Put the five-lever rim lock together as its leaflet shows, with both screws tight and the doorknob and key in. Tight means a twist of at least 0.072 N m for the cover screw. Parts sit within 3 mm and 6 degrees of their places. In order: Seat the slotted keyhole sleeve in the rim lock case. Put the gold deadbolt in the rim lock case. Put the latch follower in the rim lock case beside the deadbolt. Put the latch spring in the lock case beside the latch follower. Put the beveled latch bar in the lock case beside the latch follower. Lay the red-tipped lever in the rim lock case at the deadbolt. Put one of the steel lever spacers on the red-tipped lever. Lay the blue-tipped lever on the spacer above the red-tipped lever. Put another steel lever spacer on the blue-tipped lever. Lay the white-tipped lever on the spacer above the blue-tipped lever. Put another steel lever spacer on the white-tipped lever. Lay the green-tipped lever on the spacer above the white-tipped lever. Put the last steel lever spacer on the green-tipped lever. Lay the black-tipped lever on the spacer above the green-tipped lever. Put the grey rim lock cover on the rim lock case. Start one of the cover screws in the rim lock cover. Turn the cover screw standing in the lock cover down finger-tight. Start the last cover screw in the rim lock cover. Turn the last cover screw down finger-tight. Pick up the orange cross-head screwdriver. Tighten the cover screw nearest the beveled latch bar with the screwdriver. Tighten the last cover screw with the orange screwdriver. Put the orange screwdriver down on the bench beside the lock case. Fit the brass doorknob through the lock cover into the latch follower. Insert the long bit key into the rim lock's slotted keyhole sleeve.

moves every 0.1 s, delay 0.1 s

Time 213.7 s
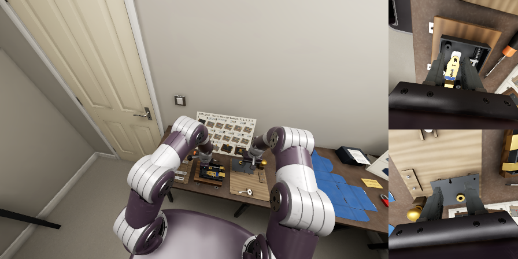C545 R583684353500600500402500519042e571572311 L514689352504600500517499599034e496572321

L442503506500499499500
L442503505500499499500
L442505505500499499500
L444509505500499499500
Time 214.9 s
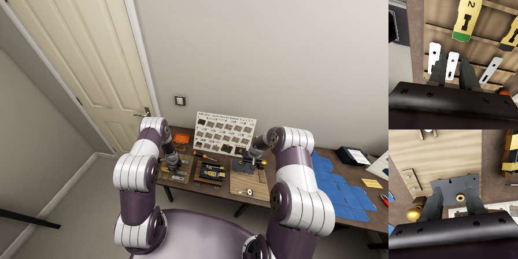C545 R583684353500600500402500519042e571572311 L471702357508600500514499599027e465580332

L500503499
L500507499
L500507499
L500505499
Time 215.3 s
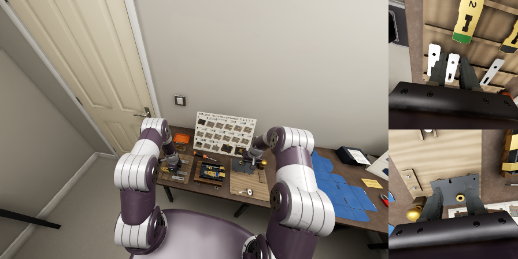C545 R583684353500600500402500519042e571572311 L471704357507600500514499599027e465581333

L500503499
hold
hold
L499499499500499500486
hold
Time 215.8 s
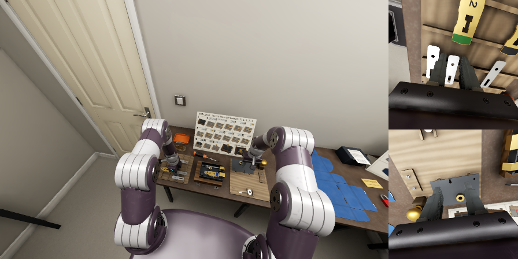C545 R583684353500600500402500519042e571572311 L471706357507600500514499599027e465583333

hold
hold
L500499499500501500492
hold
hold
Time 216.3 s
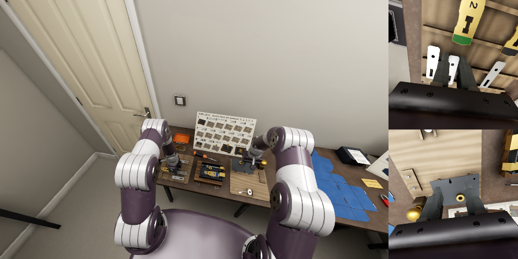C545 R583684353500600500402500519042e571572311 L471706357507600499514500599019e465583333

L501486499
L505472498
L522466496
L541469495500501500500
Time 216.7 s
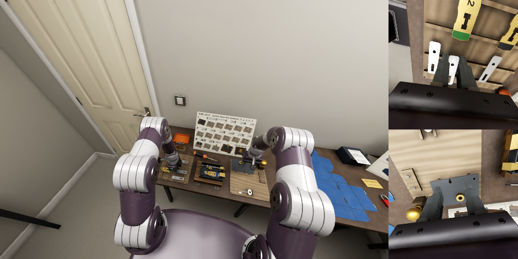C545 R583684353500600500402500519042e571572310 L473698357508600500514499599019e468575329

L555481495500502500500
L563493495499502500500
L566499494499502499500
L564499494500502499500
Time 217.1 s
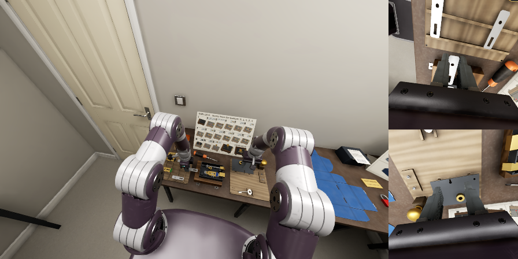C545 R583684353500600500402500519042e571572311 L496692355506600499516500599019e485572326

L555500494
L544501495500502499500
L527505496
L512507498
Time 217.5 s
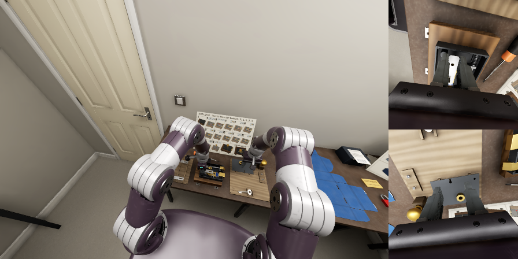C545 R583684353500600500402500519042e570572311 L516692354506600499519500598019e494575323

L503505499
hold
hold
hold
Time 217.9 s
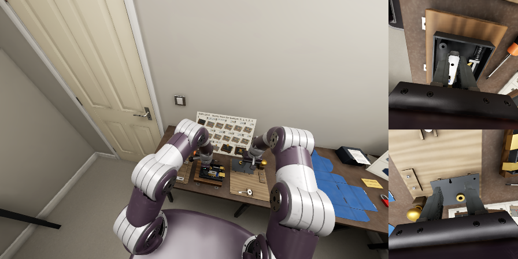C545 R583684353500600500402500519042e571572310 L520694353507600499519500598019e497577323

L499500500
L499502500
L499502500501499499500
L500501500
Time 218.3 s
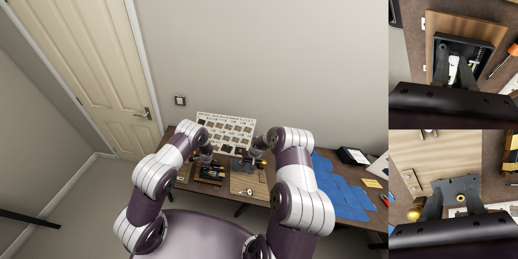C545 R583684353500600500402500519042e570572311 L520695354508600500519499598019e497578324

L500499499500500500500
L500499498
L499500499
L499500500
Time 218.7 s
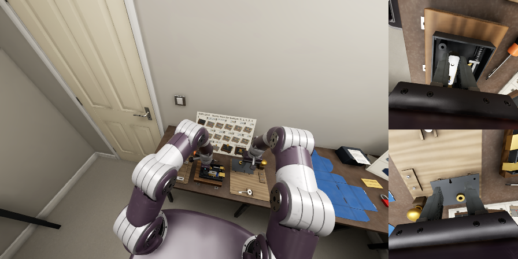C545 R583684353500600500402500519042e570572311 L520695354507600500519499598019e497578324

L500500499
hold
hold
L500499500
L500500500
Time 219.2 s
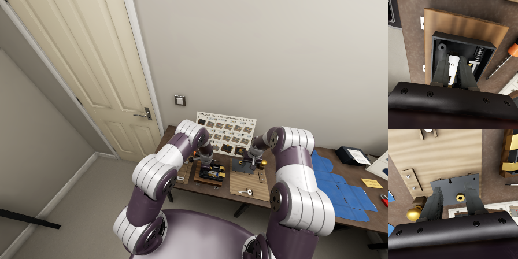C545 R583684353500600500402500519042e571572311 L520696354507600499519499598019e497578324

L499500499
L499500499
hold
hold
hold
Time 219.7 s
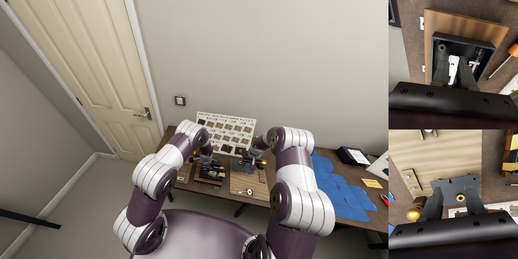C545 R583684353500600500402500519042e570572311 L520696354507600500519499598019e497578324

L499504499
L499508499
L499506499
hold
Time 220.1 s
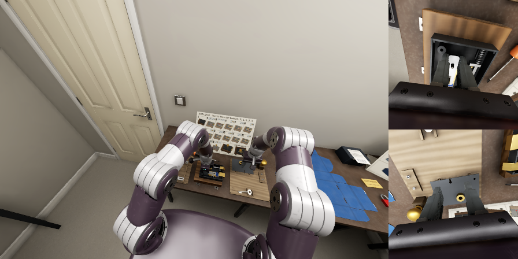C545 R583684353500600500402500519042e570572311 L520698354507600499519499598019e497580325

hold
L500499499500500500515
L500499499500500500505
hold
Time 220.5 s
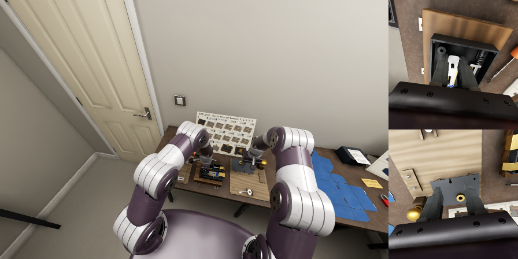C545 R583684353500600500402500519042e571572311 L520698354507600499519499598025e498580325

hold
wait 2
L499488499
L496478501
L484475510
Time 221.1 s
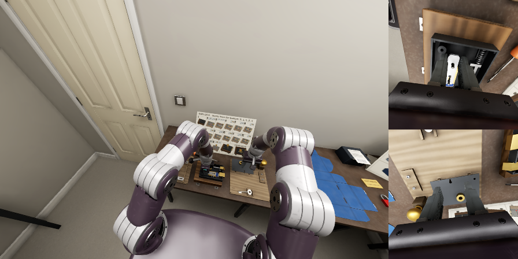C545 R583684353500600500402500519042e570572310 L520695354508600500519499598024e496577323

L470479520500500501500
L459489528500499502500
L453498533
L451502534500499502500
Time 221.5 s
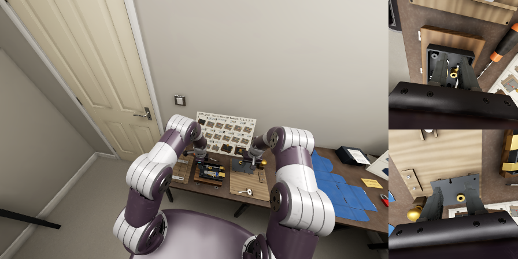C545 R583684353500600500402500519042e571572311 L506688364506600500518499598024e485574328

L452503532500499502512
L452502533501499503500
L452503533
L452505533501499503500
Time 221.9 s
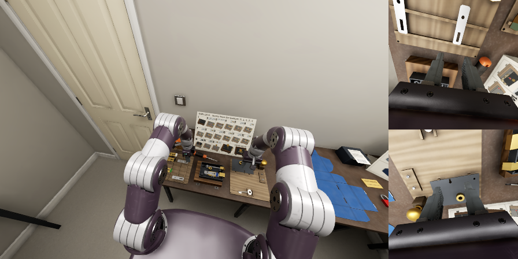C545 R583684353500600500402500519042e571571310 L486690378504600500517500599036e474579335

L454509531
L462517527501499502500
L471523520
L483523511
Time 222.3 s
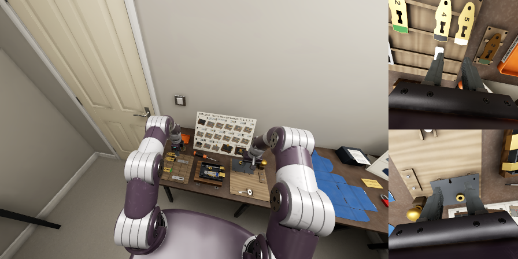C545 R583684353500600500402500519042e571571310 L468695390502600499515500599036e465590342

L493518504502500501500
L498511500
hold
hold
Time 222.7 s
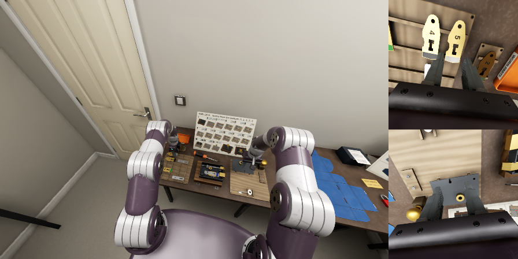C545 R583684353500600500402500519042e571571310 L465702392501600500515499599036e464594343

hold
hold
L501503498
L501506498
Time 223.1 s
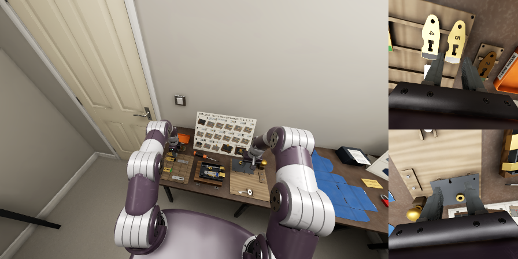C545 R583684353500600500402500519042e571571310 L465703392501600501515499599036e464595343

L500507498
L500506499
hold
hold
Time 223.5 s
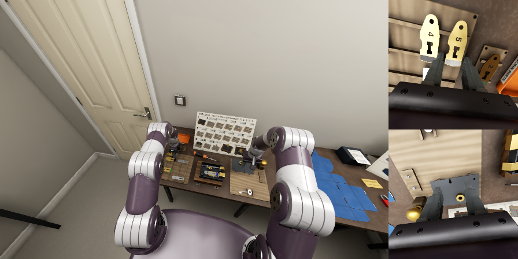C545 R583684353500600500402500519042e571571310 L465706392501600501515499599036e464597344

L500499499500500500484
hold
hold
hold
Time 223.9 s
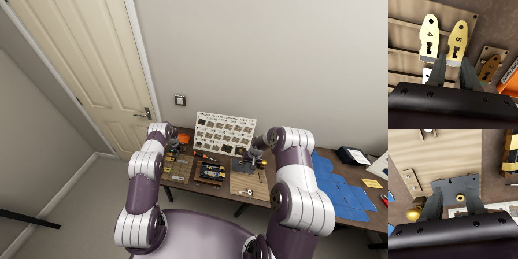C545 R583684353500600500402500519042e571571310 L465706392501600501515499599029e464597344

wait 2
L500487498
L503475497
L516467489
L530467480
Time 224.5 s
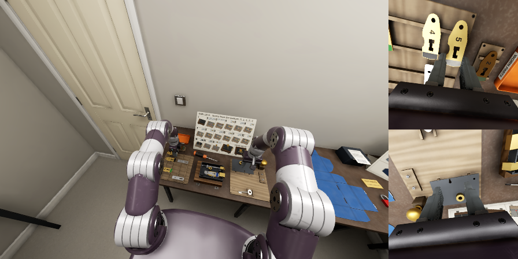C545 R583684353500600500402500519042e571571310 L466701391501600501515499599029e464593342

L543477473
L550491470499501500500
L552499468
L553500467
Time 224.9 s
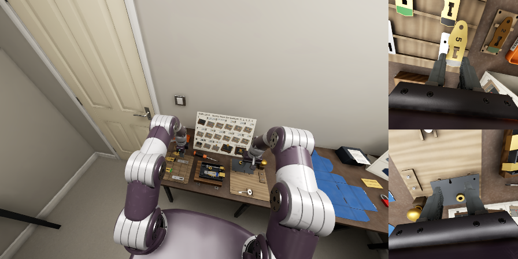C545 R583684353500600500402500519042e571572311 L485692380500600501516499599029e478580335

L551499467500501499500
L551499468500502499500
L552499467
L552499467
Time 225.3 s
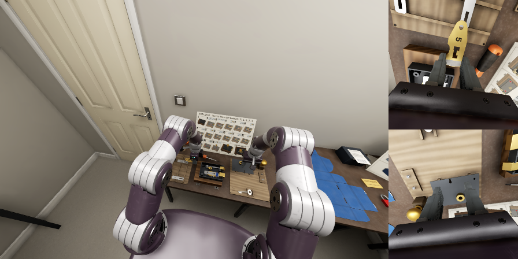C545 R583684353500600500402500519042e571571310 L507692367500600501517499598029e492578328

L552500467
L551500469499501499500
L542500474
L532502480500501499500
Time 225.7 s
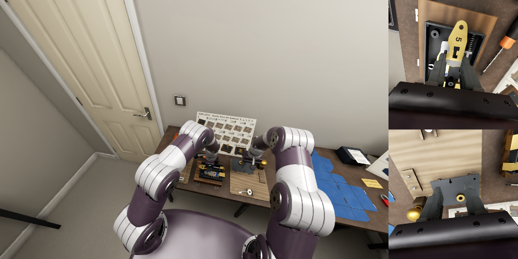C545 R583684353500600500402500519042e570572311 L529692354500600501518499598029e504578320

L519505487
L508507493
L502504497
L500501499
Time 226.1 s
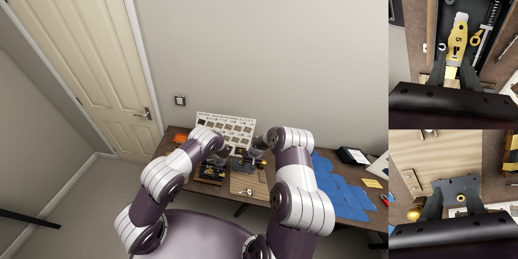C545 R583684353500600500402500519042e570572311 L536694350501600501519499598029e508581319

hold
hold
L498500499
L498501500500501501500
L498502500
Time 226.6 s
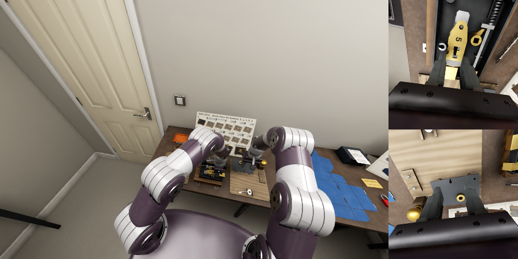C545 R583684353500600500402500519042e570572311 L536695350501600501519499598029e508581319

L499501500
L499500499
L499499498
L500499499
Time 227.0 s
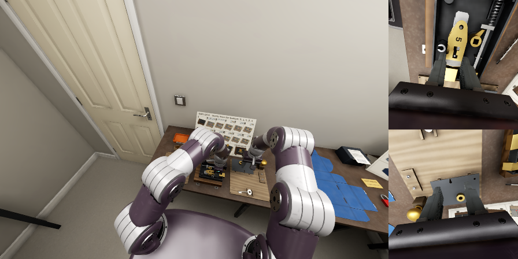C545 R583684353500600500402500519042e570572311 L536695350500600501520499598029e508582319

hold
L500500499
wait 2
L500500500
L499500500
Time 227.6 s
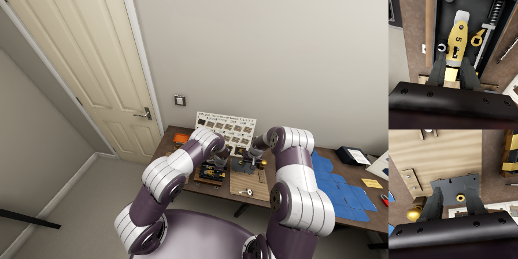C545 R583684353500600500402500519042e570572311 L537696350500600501519499598029e509582319

L499501499
hold
hold
hold
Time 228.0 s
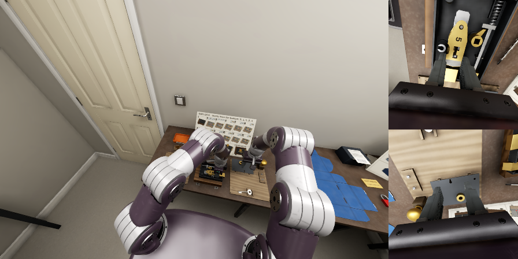C545 R583684353500600500402500519042e570572311 L537696350500600501520499598029e508582319

L499503499
L499506499
L499505499
hold
hold
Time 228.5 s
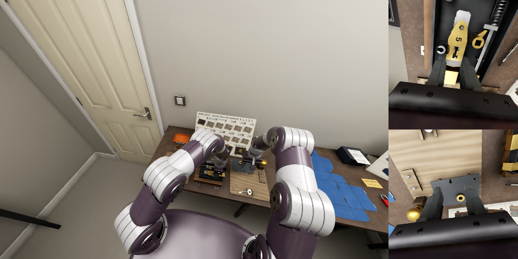C545 R583684353500600500402500519042e570572311 L537698350500600501520499598029e509584319

hold
L499499499500500500515
L499499499500500500505
hold
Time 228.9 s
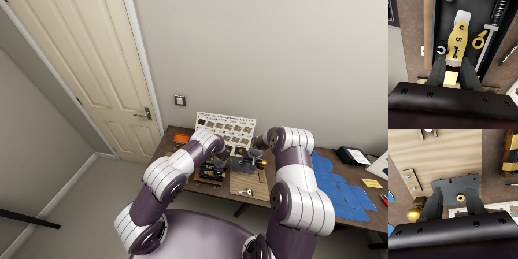C545 R583684353500600500402500519042e571572311 L536698350500600501520499598041e509584320

hold
hold
hold
L499487499
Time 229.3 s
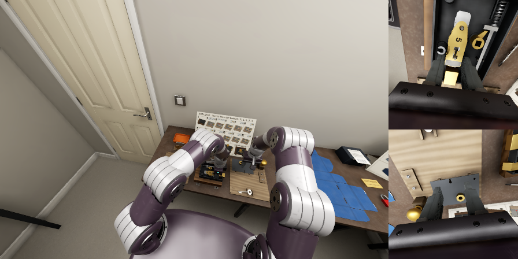C545 R583684353500600500402500519042e571572311 L537698350500600501519499598034e509584319

L496476501500500499500
L480475508
L462482516500500499500
L451491522499500498500
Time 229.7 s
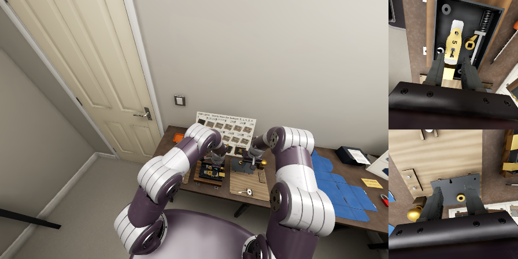C545 R583684353500600500402500519042e570572311 L528689354502600501519499598034e501576320

L446499524
L444502524499499499500
L444502524500499499491
L445502525500500499500
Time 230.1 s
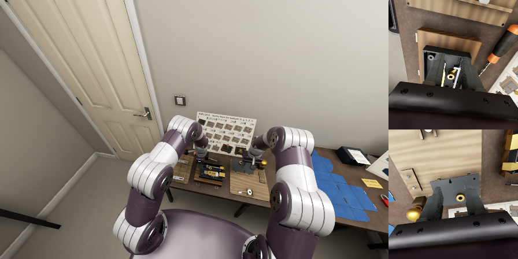C545 R583684353500600500402500519042e571572310 L505689364504600500519500598028e487574327

L446503524500500499500
L445505524500499499500
L446508524500499499500
L456517519
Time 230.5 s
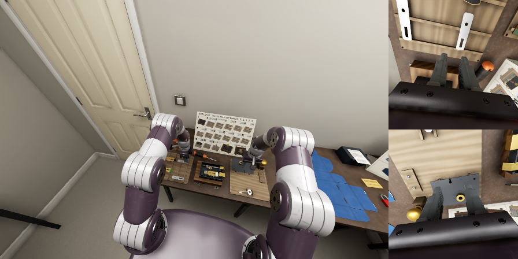C545 R583684353500600500402500519042e571572310 L482692375507600499518500598025e472578334

L467525514501500500500
L481525508501500500500
L492519503
L498511500
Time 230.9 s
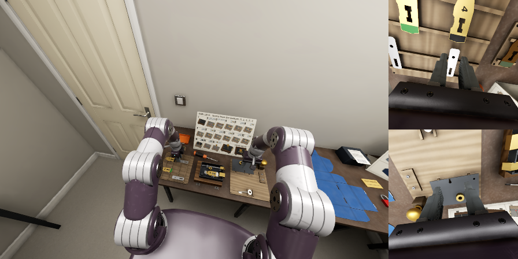C545 R583684353500600500402500519042e571571310 L473702379508600499518500598025e466587339

hold
hold
hold
L500503499
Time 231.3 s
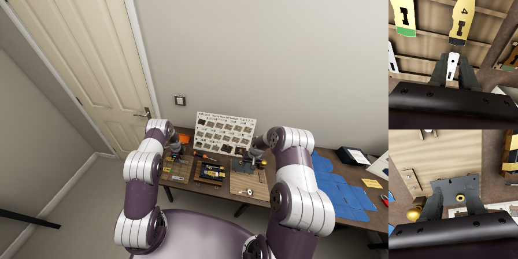C545 R583684353500600500402500519042e571571310 L473703379507600499518499598025e466588339

L500506499500501500500
L500507499
L500506499
hold
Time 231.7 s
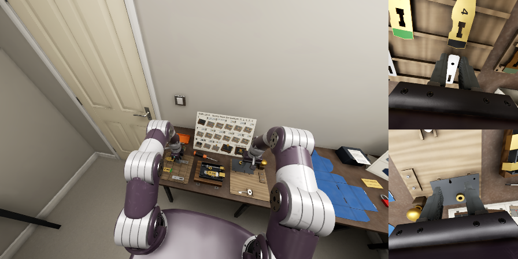C545 R583684353500600500402500519042e571571310 L473706379507600499519500598025e466591340

hold
L499499499500500500488
hold
L500500499
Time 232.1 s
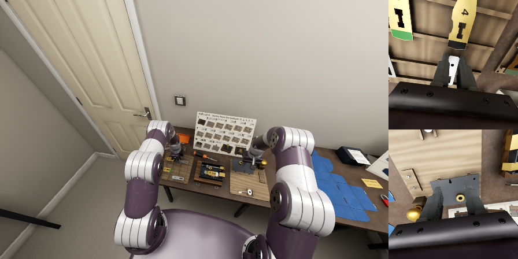C545 R583684353500600500402500519042e571571310 L472706379507600499519500598019e466591340

hold
L500499499501500500492
hold
L500500499500500500500
hold
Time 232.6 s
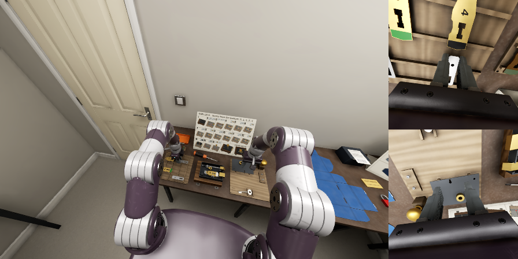C545 R583684353500600500402500519042e571572310 L472706379507600499519499598019e466591340

hold
L500488499
L503477497
L515467491
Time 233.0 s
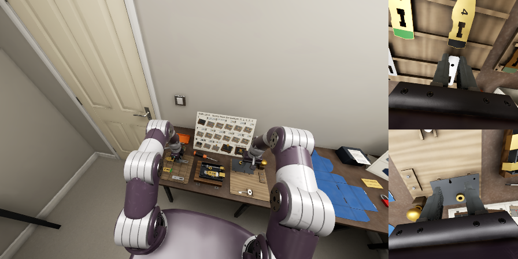C545 R583684353500600500402500519042e571572310 L473702378507600500519499598019e466587338

L528466483
L541476476
L549490473
L551498472
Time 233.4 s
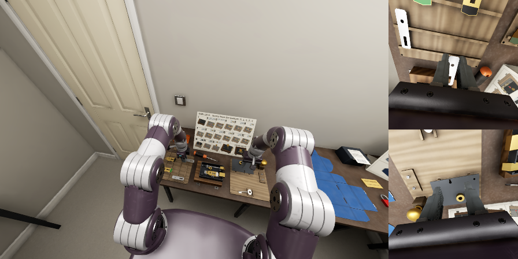C545 R583684353500600500402500519042e571572311 L489692370507600500519499598019e477577332

L551500471
L551499471
L550499471
L541501476
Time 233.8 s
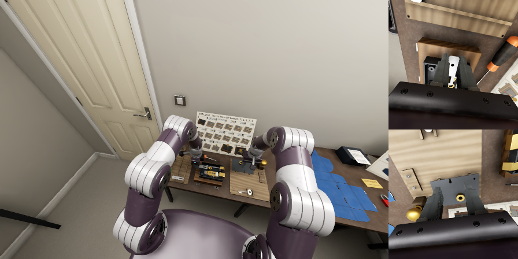C545 R583684353500600500402500519042e571572310 L511692358507600500519499598019e490575326

L531502482
L517505490
L508507495
L502505498
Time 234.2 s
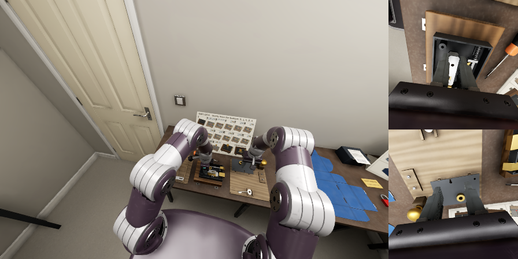C545 R583684353500600500402500519042e570572311 L520694354507600499519499598019e496577324

hold
hold
hold
L499500499
L498501499501501501500
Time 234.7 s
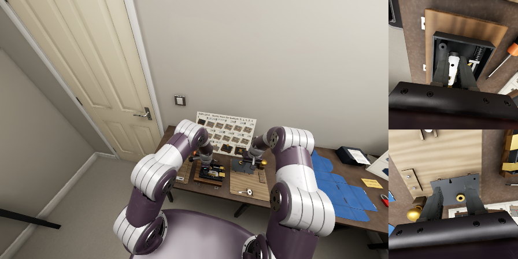C545 R583684353500600500402500519042e570572311 L520695354508600499519499598019e496578324

L499501500
L500501500
L500500499
L499500498
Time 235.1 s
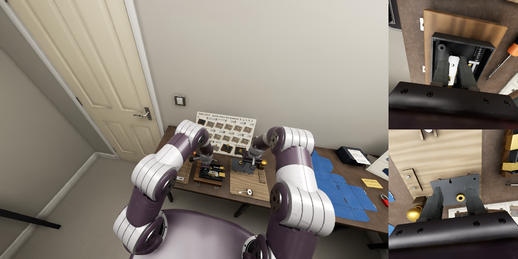C545 R583684353500600500402500519042e570572311 L520696354507600500520499598019e497578324

hold
L500500499
hold
L500500498
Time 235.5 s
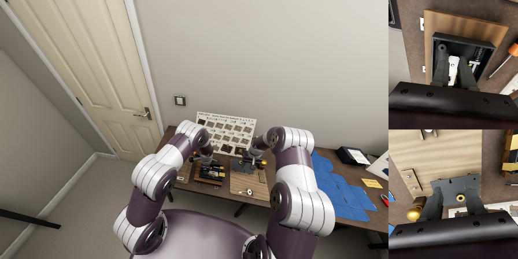C545 R583684353500600500402500519042e571572311 L520696354507600500520499598019e497578324

L500499499
hold
L499500499
hold
L499500499
hold
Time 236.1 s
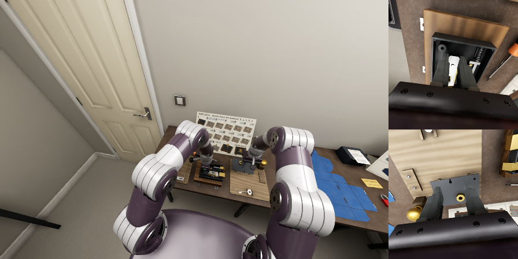C545 R583684353500600500402500519042e570572311 L520696354507600500520499598019e497579324

hold
L499502499
L499504499
L499503499
hold
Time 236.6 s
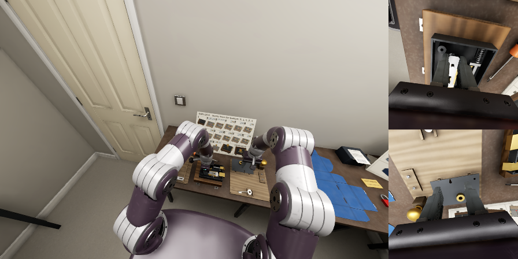C545 R583684353500600500402500519042e570572310 L520698354507600500520499598019e497580324

hold
L499500499500500500515
L499500499500500500505
hold
hold
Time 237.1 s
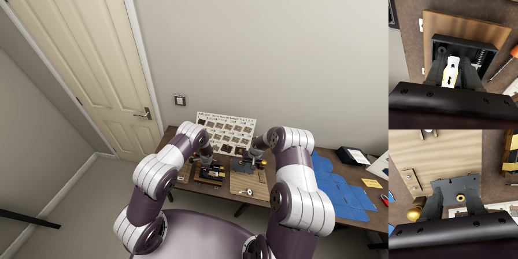C545 R583684353500600500402500519042e571572311 L520698354507600500520499598024e497580324

hold
hold
L499486499
L495475500
L476476502
